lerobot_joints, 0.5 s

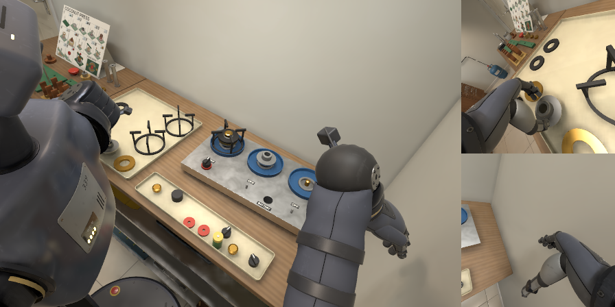R joints 85 18 -57 90 49 -103 55, 607 -59 432, 0 0 -100, 100 0 0, 96, tips 15 -12 123, 21 106 124, 4 106 125, -13 107 122, -28 104 102. L joints -61 -3 62 124 13 -76 79, -66 567 80, 0 0 -100, 52 -85 0, 52, tips 15 -14 124, 24 -80 125, 7 -80 125, -10 -40 66, -21 -39 60. Torso joints 823. Base. Camera 323 -285 871, 10 70 -71, 99 -6 9
{"right_j1.pos": 85.1, "right_j2.pos": 18.5, "right_j3.pos": -56.8, "right_j4.pos": 90.1, "right_j5.pos": 49.4, "right_j6.pos": -103.4, "right_j7.pos": 54.7, "right_grip.pos": 100, "right_thumb_x.pos": 15.0, "right_thumb_y.pos": -12.0, "right_thumb_z.pos": 123.1, "right_index_x.pos": 21.1, "right_index_y.pos": 105.6, "right_index_z.pos": 124.2, "right_middle_x.pos": 4.0, "right_middle_y.pos": 106.3, "right_middle_z.pos": 125.3, "right_ring_x.pos": -12.5, "right_ring_y.pos": 106.7, "right_ring_z.pos": 121.6, "right_little_x.pos": -28.1, "right_little_y.pos": 104.4, "right_little_z.pos": 102.2, "left_j1.pos": -60.9, "left_j2.pos": -2.6, "left_j3.pos": 61.8, "left_j4.pos": 124.3, "left_j5.pos": 13.3, "left_j6.pos": -75.7, "left_j7.pos": 78.7, "left_grip.pos": 54, "left_thumb_x.pos": 15.2, "left_thumb_y.pos": -13.5, "left_thumb_z.pos": 124.3, "left_index_x.pos": 23.7, "left_index_y.pos": -80.3, "left_index_z.pos": 125.4, "left_middle_x.pos": 6.6, "left_middle_y.pos": -80.2, "left_middle_z.pos": 124.8, "left_ring_x.pos": -9.5, "left_ring_y.pos": -40.2, "left_ring_z.pos": 66.1, "left_little_x.pos": -21.0, "left_little_y.pos": -38.8, "left_little_z.pos": 59.8, "t1.pos": 822.8, "forward.pos": 0.0, "left.pos": 0.0, "turn_left.pos": 0.0}

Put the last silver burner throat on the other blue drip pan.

{"right_j1.pos": 85.1, "right_j2.pos": 18.5, "right_j3.pos": -56.9, "right_j4.pos": 90.1, "right_j5.pos": 49.4, "right_j6.pos": -103.4, "right_j7.pos": 54.8, "right_grip.pos": 100, "right_thumb_x.pos": 14.9, "right_thumb_y.pos": -12.0, "right_thumb_z.pos": 123.1, "right_index_x.pos": 21.1, "right_index_y.pos": 105.6, "right_index_z.pos": 124.2, "right_middle_x.pos": 3.9, "right_middle_y.pos": 106.3, "right_middle_z.pos": 125.3, "right_ring_x.pos": -12.6, "right_ring_y.pos": 106.7, "right_ring_z.pos": 121.6, "right_little_x.pos": -28.2, "right_little_y.pos": 104.3, "right_little_z.pos": 102.2, "left_j1.pos": -61.5, "left_j2.pos": -1.3, "left_j3.pos": 57.7, "left_j4.pos": 121.0, "left_j5.pos": 11.1, "left_j6.pos": -72.5, "left_j7.pos": 82.2, "left_grip.pos": 54, "left_thumb_x.pos": 15.7, "left_thumb_y.pos": -13.5, "left_thumb_z.pos": 124.3, "left_index_x.pos": 23.7, "left_index_y.pos": -79.6, "left_index_z.pos": 125.4, "left_middle_x.pos": 6.5, "left_middle_y.pos": -80.3, "left_middle_z.pos": 124.8, "left_ring_x.pos": -9.6, "left_ring_y.pos": -41.0, "left_ring_z.pos": 66.1, "left_little_x.pos": -20.7, "left_little_y.pos": -38.7, "left_little_z.pos": 59.9, "t1.pos": 823.4, "forward.pos": 0.0, "left.pos": 0.0, "turn_left.pos": 0.0}
